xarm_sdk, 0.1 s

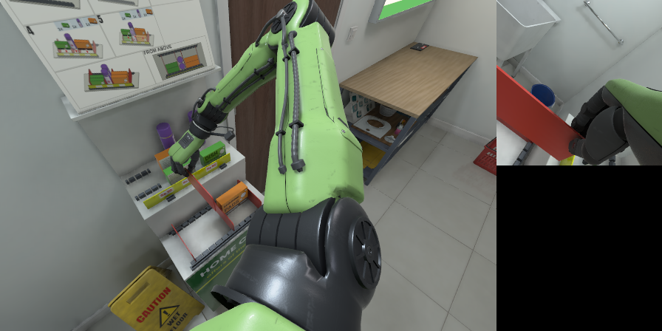R 459 -351 1131, 18 3 -98, 33 94 9, 0, tips 15 39 124, 23 52 125, 7 51 124, -11 43 56. Base. Head -62 48. Camera 87 -70 1628, 32 -59 -74, -88 -47 0
arm.set_servo_cartesian([459.1, -350.8, 1130.6, 174.7, 9.2, 160.1])
arm.set_gripper_position(0)
arm.move_thumb(15.0, 38.7, 123.5)
arm.move_index(23.5, 51.5, 124.6)
arm.move_middle(7.4, 51.5, 124.5)
arm.move_ring(-10.7, 43.1, 56.1)
base.move(0.0, 0.0, 0.0)
head.move(-61.9, 48.0)

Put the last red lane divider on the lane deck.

arm.set_servo_cartesian([459.5, -350.6, 1103.5, 174.7, 9.1, 160.1])
arm.move_thumb(16.1, 55.7, 116.6)
arm.move_index(21.8, 43.7, 121.6)
arm.move_middle(5.2, 42.8, 119.8)
arm.move_ring(-10.8, 43.2, 56.1)
head.move(-61.8, 48.0)
